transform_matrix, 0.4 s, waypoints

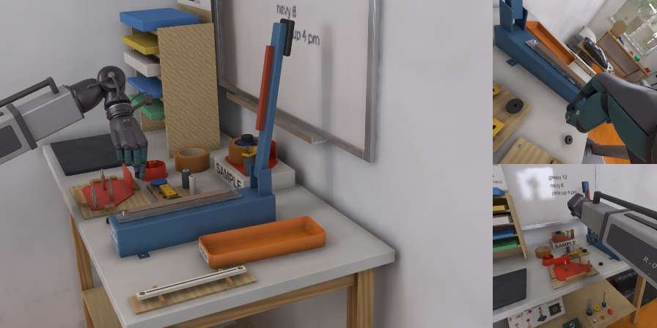R 553 -290 909, 0 -1 -100, -37 -93 1, 1, tips 15 32 122, 16 63 122, 7 33 70, -8 29 64, -17 31 57. Base. Camera -313 -1432 1444, 69 63 -35, 66 -75 -4
matrix: 0.929 -0.370 0.002 0.553 -0.370 -0.929 -0.008 -0.290 0.004 0.007 -1.000 0.909; gripper: 0.001; thumb: 0.015 0.032 0.122; index: 0.016 0.063 0.122; middle: 0.007 0.033 0.070; ring: -0.008 0.029 0.064; little: -0.017 0.031 0.057
base: 0.000 0.000 0.000

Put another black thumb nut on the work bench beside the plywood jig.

matrix: 0.914 -0.406 -0.002 0.536 -0.406 -0.914 0.000 -0.262 -0.002 0.001 -1.000 0.839; gripper: 0.000; thumb: 0.017 0.045 0.117; index: 0.017 0.052 0.119; ring: -0.008 0.029 0.063; little: -0.017 0.031 0.058
